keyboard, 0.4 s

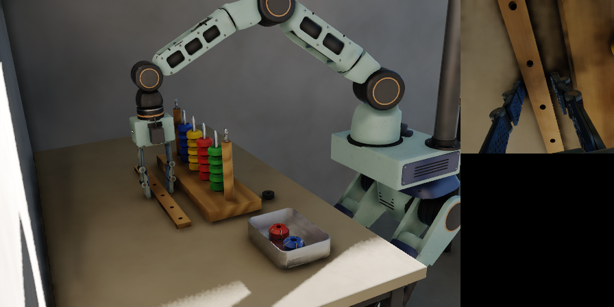R -204 461 1060, 0 100 0, 91 0 42, 46. Base. Camera 484, -2 34 94, 100 5 0

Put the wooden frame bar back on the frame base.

> x31
